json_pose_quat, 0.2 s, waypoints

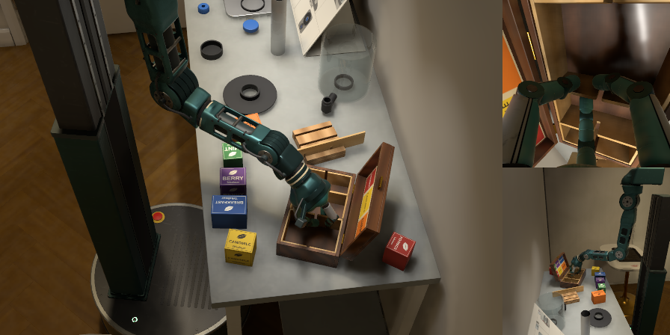R 464 -154 851, 33 0 -94, -74 62 -26, 18, tips 0 -17 152, 16 9 152, -15 9 153. Base. Camera 407 -1086 2253, -7 60 -79, 99 11 -1
{"arm": {"position": [0.464, -0.154, 0.851], "rotation": [0.150, -0.432, 0.886, -0.072], "gripper": 0.018, "thumb": [0.000, -0.017, 0.152], "index": [0.016, 0.009, 0.152], "middle": [-0.015, 0.009, 0.153]}, "base": [0.000, 0.000, 0.000]}

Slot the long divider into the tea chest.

{"arm": {"position": [0.465, -0.153, 0.862], "rotation": [0.151, -0.434, 0.885, -0.075], "index": [0.015, 0.009, 0.152], "middle": [-0.015, 0.008, 0.152]}, "base": [0.000, 0.000, 0.001]}
